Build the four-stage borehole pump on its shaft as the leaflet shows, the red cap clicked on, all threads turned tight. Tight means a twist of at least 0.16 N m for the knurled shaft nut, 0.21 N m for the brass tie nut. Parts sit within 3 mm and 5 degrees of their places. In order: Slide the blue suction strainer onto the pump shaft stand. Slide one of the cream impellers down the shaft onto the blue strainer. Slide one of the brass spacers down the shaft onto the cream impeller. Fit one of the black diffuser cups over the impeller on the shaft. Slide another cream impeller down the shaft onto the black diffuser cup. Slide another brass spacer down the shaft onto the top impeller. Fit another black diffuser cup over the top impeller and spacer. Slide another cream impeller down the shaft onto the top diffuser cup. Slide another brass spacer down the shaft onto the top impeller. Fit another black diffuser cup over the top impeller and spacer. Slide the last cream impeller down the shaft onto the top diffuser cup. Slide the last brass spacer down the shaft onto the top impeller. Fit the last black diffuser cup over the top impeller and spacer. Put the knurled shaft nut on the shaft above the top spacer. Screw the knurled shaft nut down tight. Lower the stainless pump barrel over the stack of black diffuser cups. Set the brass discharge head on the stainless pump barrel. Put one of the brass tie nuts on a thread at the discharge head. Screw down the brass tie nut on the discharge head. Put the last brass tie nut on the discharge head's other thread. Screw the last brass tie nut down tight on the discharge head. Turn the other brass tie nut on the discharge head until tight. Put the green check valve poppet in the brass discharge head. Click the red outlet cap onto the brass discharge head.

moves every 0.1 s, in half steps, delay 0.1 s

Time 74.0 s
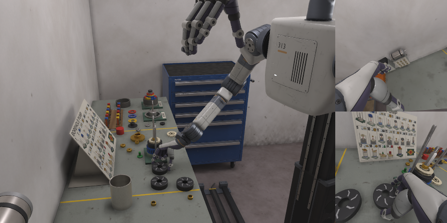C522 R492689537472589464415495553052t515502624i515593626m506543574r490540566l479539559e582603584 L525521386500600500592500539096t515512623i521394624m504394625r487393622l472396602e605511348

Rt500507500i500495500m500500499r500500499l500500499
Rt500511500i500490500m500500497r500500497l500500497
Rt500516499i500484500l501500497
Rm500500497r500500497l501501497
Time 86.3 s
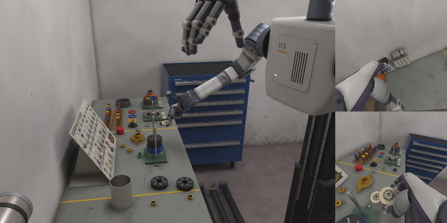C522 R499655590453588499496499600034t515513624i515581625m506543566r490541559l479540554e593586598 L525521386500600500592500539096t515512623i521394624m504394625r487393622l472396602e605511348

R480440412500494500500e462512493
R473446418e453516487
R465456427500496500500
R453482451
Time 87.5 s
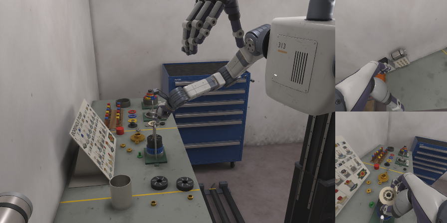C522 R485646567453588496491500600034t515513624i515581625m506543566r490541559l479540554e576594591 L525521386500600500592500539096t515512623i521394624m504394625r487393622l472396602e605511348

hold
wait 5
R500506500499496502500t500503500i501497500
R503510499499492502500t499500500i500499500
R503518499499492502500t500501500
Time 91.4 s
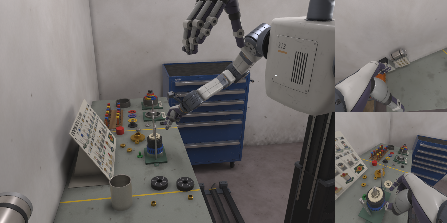C522 R500649564453588492483500599019t515523625i515570625m507544574r490541566l479539560e588590596 L525521386500600500592500539096t515512623i521394624m504394625r487393622l472396602e605511348

R489526400501482498500t500501500i499500500m499500500r500500501l499500500e469548459
R479532392501480498500i500502500m500500501r500500501l500500501e464558446
R479536388501480498500l500500501e467562439
R481536388500480500500i500501500e466558434
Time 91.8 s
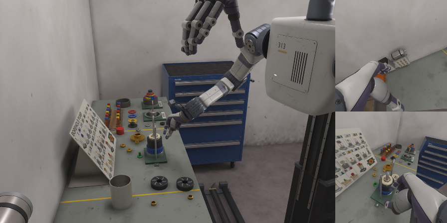C522 R497655543455588486471500596017t515524625i515569625m506543574r490540566l479539560e581601586 L525521386500600500592500539096t515512623i521394624m504394625r487393622l472396602e605511348

R481536388500478500500e469554433
R481534388501478498500e470550431
R481536388501478498500e469544429
R480536390501480498500e469538427
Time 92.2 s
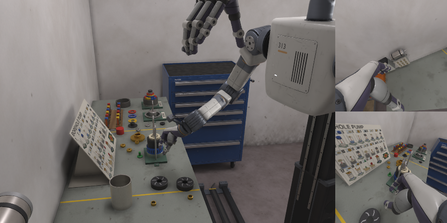C522 R494662520458589481457499590018t515524625i515569625m507543575r490540566l478539560e575612571 L525521386500600500592500539096t515512623i521394624m504394625r487393622l472396602e605511348

R481540388500480500500e470534425
R481540388500478500500
R481542393501478498500
R481546393499478497500
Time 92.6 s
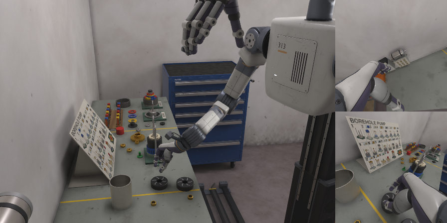C522 R490670497462589476444499583018t515524625i515569625m507543575r490540566l478539560e569618556 L525521386500600500592500539096t515512623i521394624m504394625r487393622l472396602e605511348

R482550397499478497500
R485556405501478498500e472510432
R488556428500480500500
R493550460500486500500
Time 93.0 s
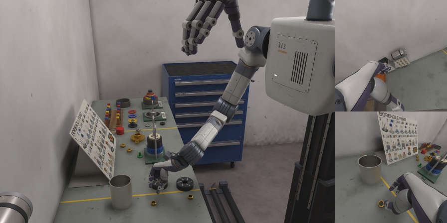C522 R487681478467590471432499574018t515524625i515569625m507543575r490540566l478539560e564621542 L525521386500600500592500539096t515512623i521394624m504394625r487393622l472396602e605511348

R498536484500492500500
R499516497500496500500
hold
hold
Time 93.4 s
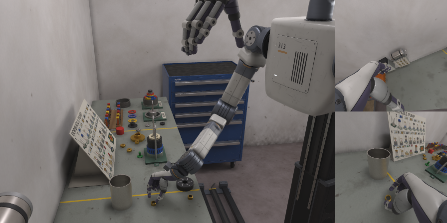C522 R486686476469590469429500571018t515524625i515569625m507543575r490540566l478539560e563621539 L525521386500600500592500539096t515512623i521394624m504394625r487393622l472396602e605511348

hold
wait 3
R500510500
R500520500
R501526498
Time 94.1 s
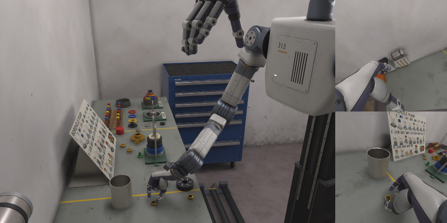C522 R486687476469590469430500571018t515524625i515569625m507543575r490540566l478539560e564621539 L525521386500600500592500539096t515512623i521394624m504394625r487393622l472396602e605511348

R501522498
R502514501
hold
hold
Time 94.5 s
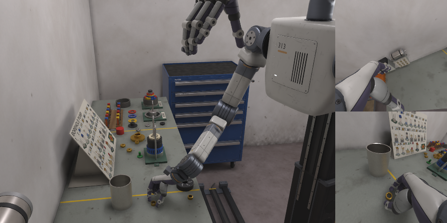C522 R487691476469590469429500571018t515524625i515569625m507543575r490540566l478539560e564621538 L525521386500600500592500539096t515512623i521394624m504394625r487393622l472396602e605511348

R500500500t500506500i500496500
hold
Rt500506500i500495500
Rt500505500i500495500
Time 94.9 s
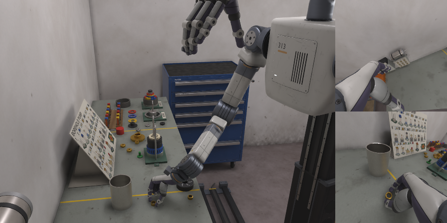C522 R487691476469590469429500571010t515529625i515566625m507543575r490540566l478539560e564621538 L525521386500600500592500539096t515512623i521394624m504394625r487393622l472396602e605511348

Rt500505500i500495500
Rt500501499i500499499
Rt501505498i501495498m500500498r500500499l500500499
Rt501507498i501493498m500500497r500500497l501500497
